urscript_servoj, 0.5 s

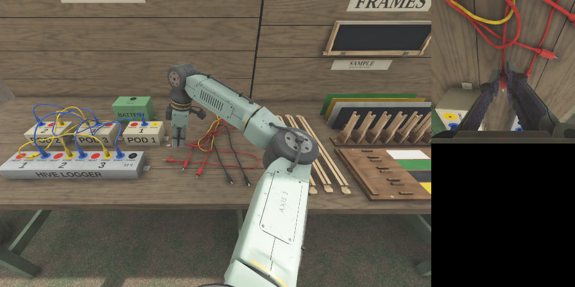R joints 32 94 -77 84 99 -96 -42, 784 138 52, -2 18 -98, -99 -10 0, 11. Torso joints 610. Base. Head 0 40. Camera 241 0 500, 76 0 -64, 0 -100 0
servoj([0.5646, 1.6361, -1.3440, 1.4718, 1.7353, -1.6682, -0.7360])
rq_move(232)
set_torso([0.610])
set_base([0.000, 0.000, 0.0000])
set_head([-0.0004, 0.6996])

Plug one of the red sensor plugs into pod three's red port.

servoj([0.7514, 1.7126, -1.1227, 1.6679, 1.7095, -1.5845, -0.9503])
rq_move(255)
